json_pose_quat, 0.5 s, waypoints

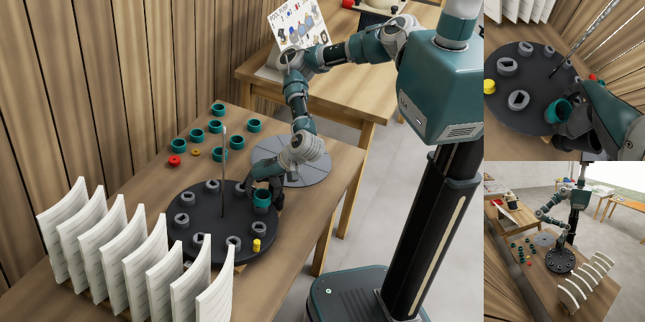R 424 -104 799, 0 0 -100, 89 -45 0, 44, tips 15 15 124, 24 75 125, 6 73 125, -10 43 56, -22 41 51. Base. Camera 754 883 1801, -20 -74 -64, -97 22 4
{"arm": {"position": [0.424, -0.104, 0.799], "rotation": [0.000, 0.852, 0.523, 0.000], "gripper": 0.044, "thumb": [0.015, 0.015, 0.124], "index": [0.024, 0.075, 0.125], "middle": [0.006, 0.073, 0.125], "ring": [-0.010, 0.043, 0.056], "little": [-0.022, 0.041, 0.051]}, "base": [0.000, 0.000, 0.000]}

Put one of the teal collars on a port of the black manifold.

{"arm": {"position": [0.425, -0.104, 0.792], "rotation": [0.000, 0.852, 0.524, -0.001], "gripper": 0.030, "thumb": [0.016, 0.033, 0.121], "index": [0.023, 0.066, 0.124], "middle": [0.006, 0.064, 0.123], "little": [-0.021, 0.041, 0.051]}}
